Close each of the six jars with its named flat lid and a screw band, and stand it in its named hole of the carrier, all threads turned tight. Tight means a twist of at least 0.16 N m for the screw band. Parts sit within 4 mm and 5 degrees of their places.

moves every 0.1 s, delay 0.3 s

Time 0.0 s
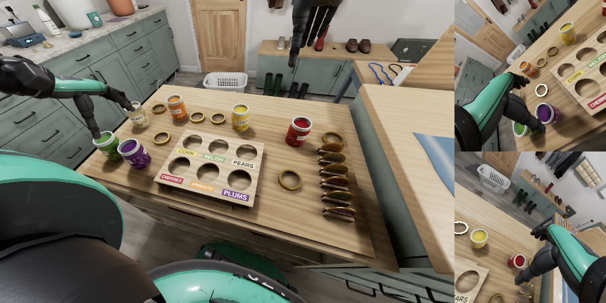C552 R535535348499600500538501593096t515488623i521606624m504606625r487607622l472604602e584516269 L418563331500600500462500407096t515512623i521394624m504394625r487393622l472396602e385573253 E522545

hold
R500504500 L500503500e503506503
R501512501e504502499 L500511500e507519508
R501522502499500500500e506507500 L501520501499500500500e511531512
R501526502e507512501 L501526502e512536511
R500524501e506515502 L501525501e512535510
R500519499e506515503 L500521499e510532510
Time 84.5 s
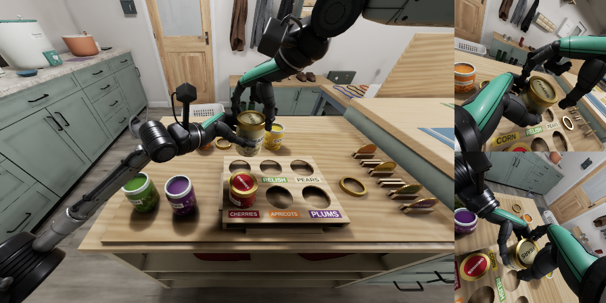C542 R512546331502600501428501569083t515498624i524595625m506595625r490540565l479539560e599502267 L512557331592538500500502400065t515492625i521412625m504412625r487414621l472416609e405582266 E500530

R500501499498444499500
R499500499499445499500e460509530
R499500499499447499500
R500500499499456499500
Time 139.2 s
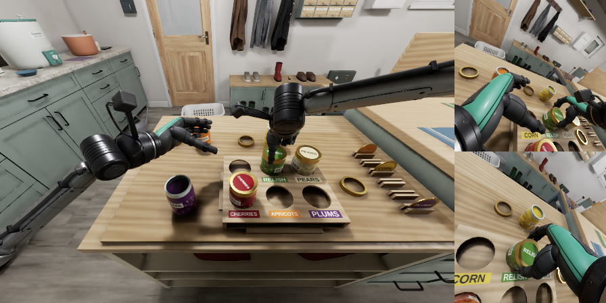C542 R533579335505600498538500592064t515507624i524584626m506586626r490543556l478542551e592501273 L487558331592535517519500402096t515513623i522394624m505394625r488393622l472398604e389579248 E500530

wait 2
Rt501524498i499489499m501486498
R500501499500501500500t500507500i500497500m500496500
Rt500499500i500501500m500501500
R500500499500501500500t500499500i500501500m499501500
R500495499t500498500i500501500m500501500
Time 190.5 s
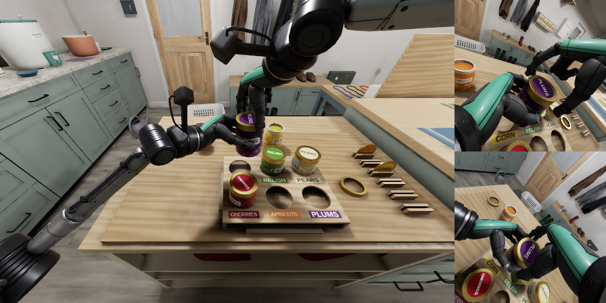C542 R512547330501600505465496594083t516498624i524596625m506595625r490539564l478539559e597498267 L512558331593536499499501400065t515491624i520411625m504410625r487412622l472415609e403581265 E500530

hold
hold
hold
hold
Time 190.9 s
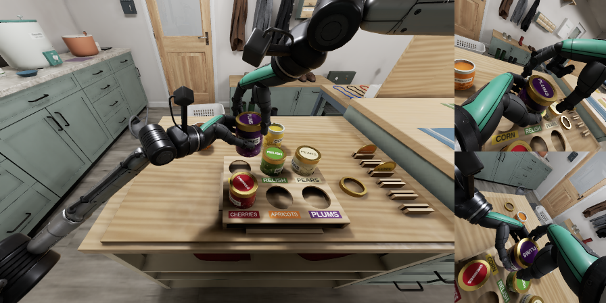C542 R512547330501600505446496584083t516498624i524596625m506595625r490540565l479539559e600503266 L512558331593536499499501400065t515491624i520411625m504410625r487412622l472415609e404581265 E500530

R500500499
hold
R500500499
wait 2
R500500500498500499500t499505500i500495500m500495500
R500500500497501499500
R500500501496501499500i500495500m500495500
R500500500496501500500t500504500i500495500m500495500
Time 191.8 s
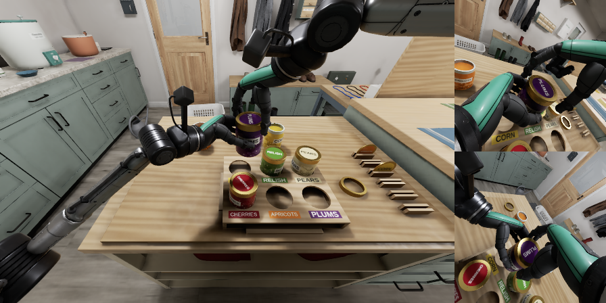C542 R512548330500600505446496584083t516498624i524596625m506595625r490540566l479539559e600503266 L512558331593536499499501400065t515491624i520411625m504410625r487412622l472415609e404581265 E500530

R500500500498501500500t500504500i500495500m500495500
Rt500504500i500495500m501500500
R500500499500501499500t500504500i500501500m500501500
R500499499500502500500i500498500m500498500
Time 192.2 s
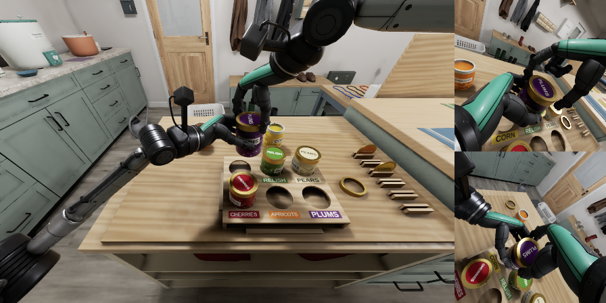C542 R512548330501600499447501585071t515504624i524589625m506590625r490540566l479539559e599502268 L512558331593536499499501400065t515491624i520411625m504410625r487412622l472415609e404581265 E500530

Rt501508500i499495500m500494499r500500498l500500498e499496498
R500499499500501500500t501513500i499491500m500490499r500500497
R500500499t501514500l501500497
R500500499500502500500t501515499i499491500m500491499r500500497
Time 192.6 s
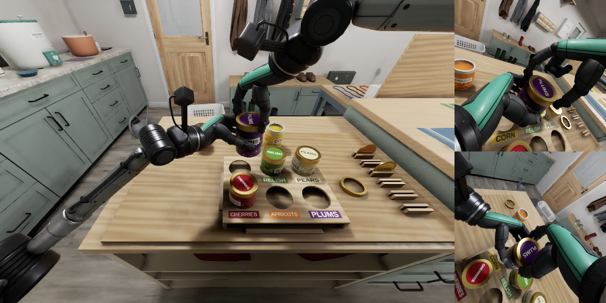C542 R512548331501600499449502586068t514506624i524589625m506590625r490540566l479539559e598502268 L512558331593536499499501400065t515491624i520411625m504410625r487412622l472415609e404581265 E500530

R500500500500507500500r500500497l501500498
R500499499500513500500l500500498
R499499499500521500500r500500497l500500498
R499499499501528500500e483482501
